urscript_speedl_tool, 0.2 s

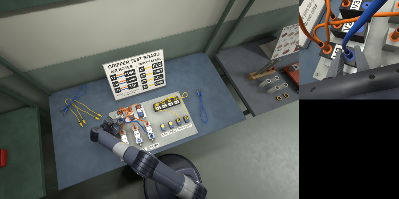R -161 1003 264, 46 70 55, 77 -1 -64, 25. Base. Camera 1086, 3 92 39, 100 -3 0

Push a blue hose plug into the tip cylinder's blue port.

speedl(in_tool([0.001, -0.003, -0.006, 0.00, 0.00, 0.00]), a=5)
rq_move(198)
set_base([0.000, 0.000, 0.00])
